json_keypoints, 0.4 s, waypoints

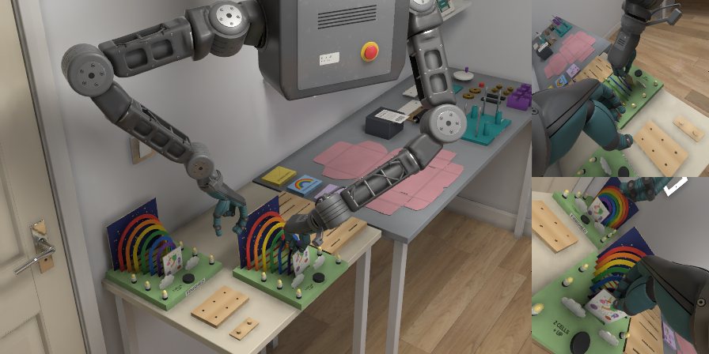R -21 89 117, 22 -17 -96, 82 57 9, 0, tips 15 41 124, 23 54 125, 8 53 125, -10 43 55. L -3 285 222, -13 21 -97, -20 95 24, 40, tips 15 -19 124, 24 -74 125, 6 -74 125, -10 -40 66. Base. Camera -1431 738 1244, 80 -32 -50, -38 -92 -3
{"right": {"points": [-47.6, 109.0, 232.3, -28.8, 83.4, 116.2, -12.5, 94.7, 118.0], "thumb": [15.3, 40.8, 124.2], "index": [22.9, 54.1, 125.0], "middle": [7.7, 52.5, 124.9], "ring": [-10.3, 43.1, 55.3]}, "left": {"points": [12.1, 259.6, 338.2, -9.5, 313.6, 229.1, 2.7, 256.8, 214.9], "thumb": [15.4, -19.2, 124.1], "index": [23.8, -73.8, 124.9], "middle": [5.9, -74.3, 125.1], "ring": [-10.1, -40.3, 66.1]}, "base": [0.0, 0.0, 0.000]}

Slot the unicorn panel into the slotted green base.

{"right": {"points": [-44.8, 102.3, 227.8, -29.6, 81.5, 110.2, -13.2, 92.8, 112.0], "thumb": [15.2, 61.9, 115.2], "index": [21.5, 44.4, 120.6], "middle": [5.2, 40.6, 118.0], "ring": [-10.2, 42.2, 56.2]}, "left": {"points": [11.3, 260.1, 337.6, -10.3, 314.2, 228.5, 1.9, 257.3, 214.3], "thumb": [15.4, -18.4, 124.0], "index": [24.3, -74.3, 124.9], "middle": [5.9, -74.9, 125.2], "ring": [-10.1, -40.3, 66.2]}, "base": [-0.1, -0.3, 0.001]}
